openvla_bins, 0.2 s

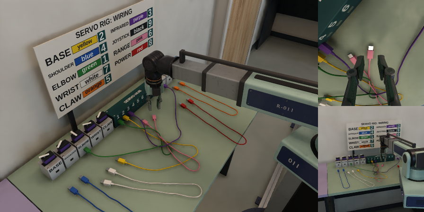R -22 0 1133, -1 76 65, 97 -16 20, 28. Base. Camera 1608, 1 -76 -65

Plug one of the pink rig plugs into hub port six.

128 143 133 128 139 138 74 128 128 128
